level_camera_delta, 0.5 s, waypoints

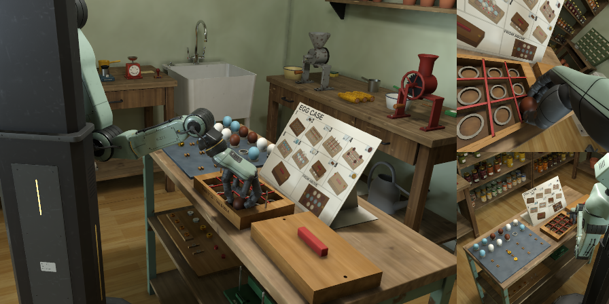R 56 611 1163, 0 100 0, 96 0 -27, 33, tips 20 30 148, 31 83 150, 8 82 150, -14 52 67. Base. Camera 674, 1 37 93, 100 -4 0

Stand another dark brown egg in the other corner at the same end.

R500482502500499500513t500493500i500507500m500507500r500498508 B500500500
